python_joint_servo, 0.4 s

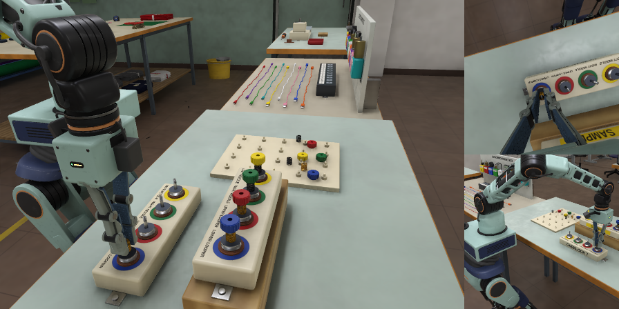R joints 87 51 60 95 -48 63 -14, 383 -389 939, 0 0 -100, -1 100 0, 13. Torso joints 368. Base. Camera 661 -720 1277, -26 85 -46, 96 27 -3
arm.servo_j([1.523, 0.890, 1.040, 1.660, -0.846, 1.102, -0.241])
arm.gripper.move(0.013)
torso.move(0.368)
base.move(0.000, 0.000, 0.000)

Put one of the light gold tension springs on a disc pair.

arm.servo_j([1.519, 0.897, 1.032, 1.663, -0.851, 1.092, -0.238])
arm.gripper.move(0.011)
